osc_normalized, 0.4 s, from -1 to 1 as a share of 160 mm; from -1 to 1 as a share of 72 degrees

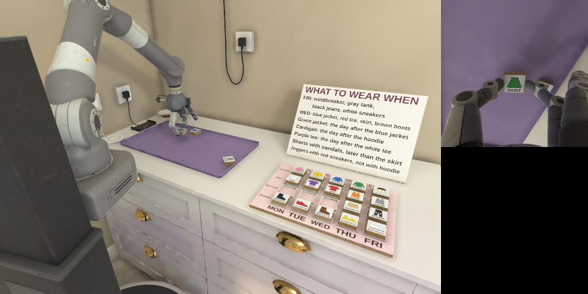R 663 15 63, 4 0 -100, 100 -3 4, 41, tips 0 -33 176, 30 116 165, 0 31 178, -30 116 164. Base. Camera -382 -500 533, 85 26 -45, 27 -96 -4

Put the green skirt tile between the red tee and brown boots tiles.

[-0.321, -0.578, 0.086, -0.002, -0.003, -0.209, 0.66, 0.000, 0.000, 0.000, 0.000, 0.000, 0.000, 0.000, 0.000, 0.000, 0.000, -0.009, 0.005, 0.000, 0.000, 0.000]
